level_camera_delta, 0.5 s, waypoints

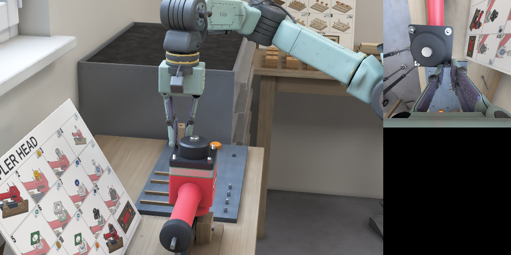R -11 428 1120, 0 100 0, -99 0 11, 15. Base. Camera 628, 1 34 94, 100 -3 0

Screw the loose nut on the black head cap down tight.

R493500498500390500500 B500500500
